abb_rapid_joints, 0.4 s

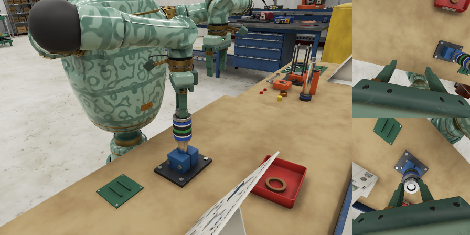R joints 109 27 -102 116 -111 96 9, 384 -76 211, -1 -1 -100, -76 65 0, 37. L joints 110 46 -92 129 138 -110 119, 353 164 267, 0 0 -100, 1 -100 0, 75. Torso joints 352. Base. Camera 787 -565 510, -58 67 -46, 77 64 -4
T_ROB_R: MoveAbsJ [108.6,26.7,-102.1,116.2,-111.2,95.7,9.0], vmax, fine, tool0;
T_ROB_R: g_MoveTo 37.0;
T_ROB_L: MoveAbsJ [110.0,46.0,-91.8,129.2,138.1,-110.2,119.2], vmax, fine, tool0;
T_ROB_L: g_MoveTo 75.3;
Set_torso [351.8];
Set_base [0.0,0.0,0.0];

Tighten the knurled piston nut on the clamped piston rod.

T_ROB_R: MoveAbsJ [104.2,27.3,-97.3,116.3,-117.0,101.4,59.0], vmax, fine, tool0;
T_ROB_R: g_MoveTo 0.0;
T_ROB_L: MoveAbsJ [110.0,45.9,-91.9,129.0,138.1,-110.2,119.1], vmax, fine, tool0;
Set_base [0.2,0.0,0.0];
